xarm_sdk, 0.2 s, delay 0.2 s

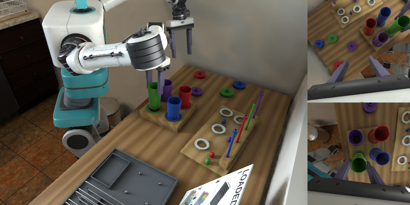R 336 -154 997, 0 0 -100, 53 -85 0, 59. L 508 54 1049, 8 -25 -97, -95 -31 0, 80. Base. Camera 194 -978 1578, 13 77 -62, 99 -16 1
right.set_servo_cartesian([335.9, -153.6, 996.8, 179.9, 0.0, 31.9])
right.set_gripper_position(390)
left.set_servo_cartesian([508.1, 54.3, 1049.2, -180.0, -15.1, -72.2])
left.set_gripper_position(530)
base.move(0.0, 0.0, 0.0)

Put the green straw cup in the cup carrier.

right.set_servo_cartesian([334.9, -154.8, 986.7, 179.9, 0.0, 31.9])
right.set_gripper_position(324)
